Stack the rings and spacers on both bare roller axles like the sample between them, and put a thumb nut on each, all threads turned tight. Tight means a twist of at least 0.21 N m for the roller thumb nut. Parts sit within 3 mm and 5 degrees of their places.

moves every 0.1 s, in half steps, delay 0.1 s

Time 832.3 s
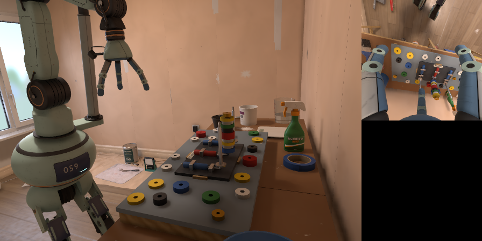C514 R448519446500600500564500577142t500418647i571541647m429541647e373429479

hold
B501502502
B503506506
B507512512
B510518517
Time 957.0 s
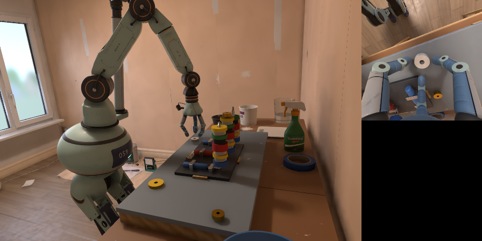C514 R508587518500600500595500530051t500466647i529516647m471516646e465449509

R500528500t500511499i491495499m508496500
R500514500t500513499i489494499m510495500
R500506500t500506500i496498500m505498500
Rt500503499i495497498m505497498
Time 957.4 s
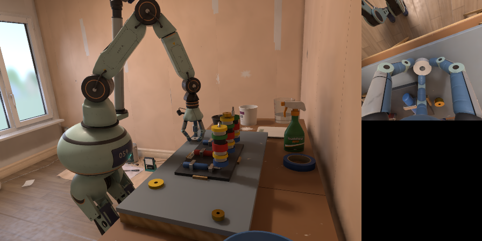C514 R508592518500600500596500530035t500476647i522513647m477513647e470453510

Rt500505497i492495496m508495496
Rt500505498i493496497m506496497
hold
R500492500m505498498
R500474500
R503452497m506498498
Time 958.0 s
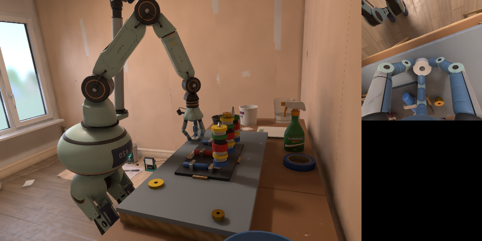C514 R508591518500600500596500530034t500476646i522512646m477513646e469452510

R510428490
R522416480
R540420464t500505498i493496497m507496498
R552430452
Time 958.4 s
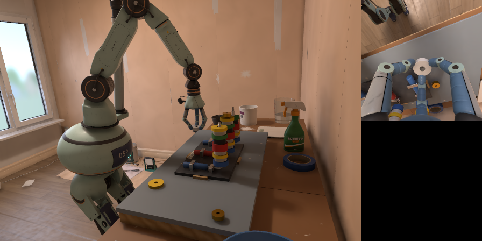C514 R513573513500600500595500530034t500476646i522512646m477513646e459444507

R560434447
R561434445
R561434445
R560434447
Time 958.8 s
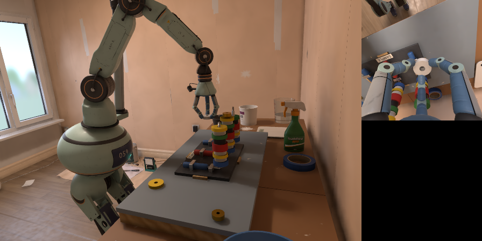C514 R524560503500600500595500530034t500476646i521512646m477513646e457444504

R561434445
R560434444
R560434444
R557444447
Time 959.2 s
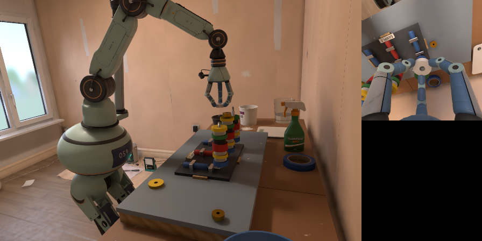C514 R539544489500600500595500530034t500476646i521512646m477513646e461446499

R549464455499500499500
R538490467
R520518483
R507528496
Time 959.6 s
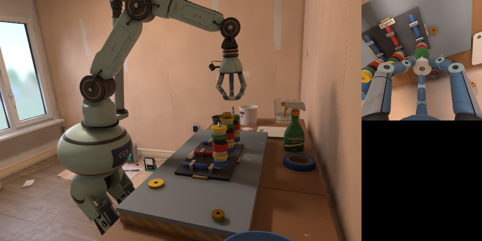C514 R547540482500600500596500530034t500476646i521512646m477513646e465450497

R501518501
hold
hold
R497514500
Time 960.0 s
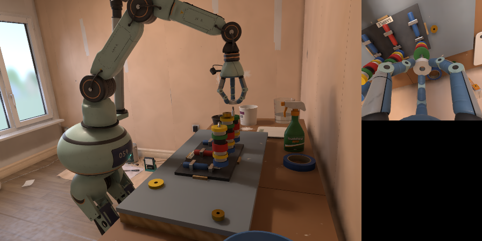C514 R547543482500600500596500530034t500476646i521512646m477513646e467452496

R496528499
R496538499
R499542499
R500540500
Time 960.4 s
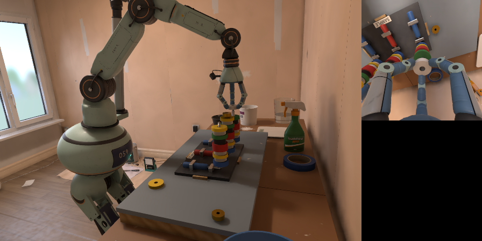C514 R546550482500600500595500530034t500476646i521512646m477513646e469453496

R500534500t500504499i495497498m506498498
R500522500t500501499i498499499m502499499
R500510500t500499500i501500500m499500500
Rt500497500i502501500m497501500
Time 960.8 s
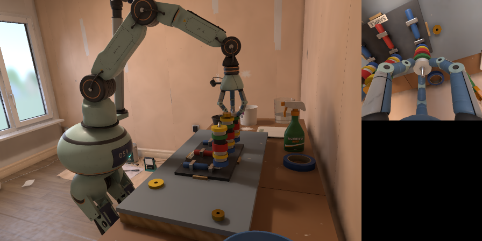C514 R546555482500600500595500530035t500475646i522513646m477513646e470455496

Rt500495500i504502500m496502500
Rt500493500i505503500m495503500
Rm497502500
R500496500t500494500i505503500m496503500
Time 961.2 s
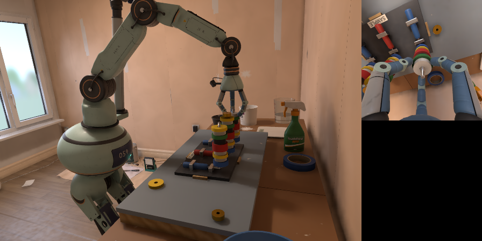C514 R546556482500600500595500530047t500468646i527515646m472516646e470455496

R500478500t500493500i506504500m495504500
R500456500m495503500
R500426500
R497406497
